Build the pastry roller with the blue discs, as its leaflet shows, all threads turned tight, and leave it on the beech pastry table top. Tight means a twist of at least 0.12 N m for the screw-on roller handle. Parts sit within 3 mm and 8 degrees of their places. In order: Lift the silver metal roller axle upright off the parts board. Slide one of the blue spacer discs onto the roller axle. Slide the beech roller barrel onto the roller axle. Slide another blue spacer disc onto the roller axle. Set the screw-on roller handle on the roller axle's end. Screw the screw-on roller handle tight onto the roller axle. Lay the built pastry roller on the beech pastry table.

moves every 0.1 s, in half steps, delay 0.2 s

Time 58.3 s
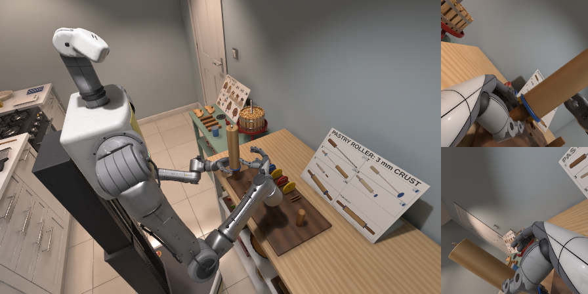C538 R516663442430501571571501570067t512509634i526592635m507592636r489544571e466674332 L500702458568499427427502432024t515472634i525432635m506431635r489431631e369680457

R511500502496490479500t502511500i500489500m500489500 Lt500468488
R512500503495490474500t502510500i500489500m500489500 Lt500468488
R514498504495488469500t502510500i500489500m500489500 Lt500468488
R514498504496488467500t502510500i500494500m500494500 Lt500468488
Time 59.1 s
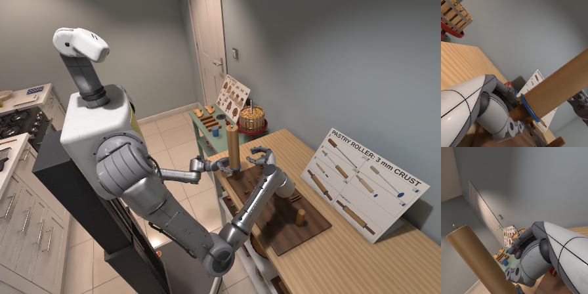C538 R521664443427534559556481581023t515531634i526570635m507570635r489544571e481667334 L500702458568499427427502432024t515472634i525432635m506431635r489431631e369680457

R511500504493488465500t500508499i499496499m500496499r500500499 Lt500468488m500511495
R509498505491490464500t500500501i499500500m500501500r500501500 Lt500468488
R508496507490492466500t500501500i499500500m500500499 Lt500468488
R507496509487494467500t499497501i501503501m500503501r500500501 Lt500468489
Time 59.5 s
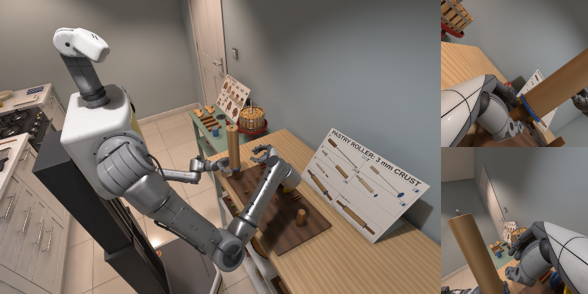C538 R525665443433554550543474586016t516535633i525567635m507567634r489543570e489663335 L500702458568499427427502432024t515472634i525432635m507431635r489431631e369680457

R505496512484494468500 Lt500468489m499510496
R504496514484494468500 Lt500468489
R501496514483494467500 Lt500468488
R499498518482494468500 Lt499468489
